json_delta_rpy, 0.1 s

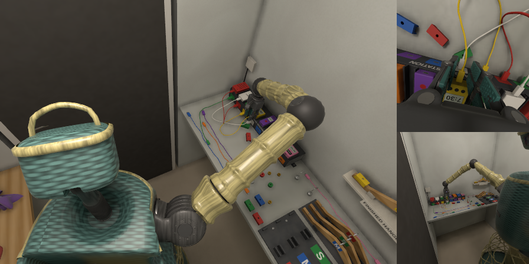R 751 -600 100, 0 0 -100, 90 44 0, 30. Base. Camera -158 -211 1180, 58 -6 -81, -2 -100 6

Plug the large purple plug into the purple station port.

{"arm": {"position": {"x": -0.1, "y": 0.0, "z": 3.1}}}
